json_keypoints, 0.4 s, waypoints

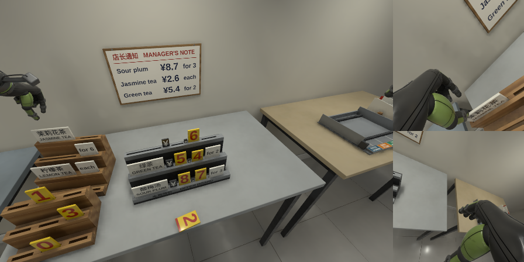R 412 -335 476, 0 0 -100, 100 0 0, 96, tips 15 -12 123, 21 106 124, 4 106 125, -13 107 122, -28 104 102. L 518 645 310, 1 16 -99, -95 -32 -6, 15, tips 15 -26 124, 15 -68 125, 7 -43 74, -9 -40 66, -21 -39 59. Base. Head 9 37. Camera 108 14 610, 79 12 -61, 15 -99 0
{"right": {"points": [412.4, -335.5, 596.2, 354.2, -335.4, 476.3, 470.2, -335.5, 476.1], "thumb": [14.9, -12.1, 123.1], "index": [21.1, 105.7, 124.2], "middle": [3.9, 106.3, 125.3], "ring": [-12.5, 106.7, 121.6], "little": [-28.2, 104.4, 102.2]}, "left": {"points": [516.3, 625.6, 428.4, 501.1, 639.3, 308.9, 534.0, 650.4, 311.0], "thumb": [15.0, -25.7, 124.3], "index": [15.2, -67.7, 125.4], "middle": [6.6, -43.2, 73.9], "ring": [-9.5, -40.2, 65.5], "little": [-21.4, -39.3, 59.4]}, "base": [0.0, 0.0, 0.000], "head": [0.150, 0.651]}

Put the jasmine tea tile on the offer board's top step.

{"right": {"points": [412.3, -335.2, 596.2, 354.2, -335.0, 476.3, 470.2, -335.1, 476.2], "thumb": [14.9, -12.0, 123.1]}, "left": {"points": [516.6, 625.0, 363.9, 506.6, 640.5, 244.8, 528.5, 647.8, 246.1], "thumb": [15.2, -34.8, 124.3], "index": [16.4, -57.5, 125.6], "middle": [6.6, -43.3, 74.1], "ring": [-9.5, -40.3, 65.5], "little": [-21.3, -39.3, 59.4]}, "base": [-0.1, 0.0, 0.000]}
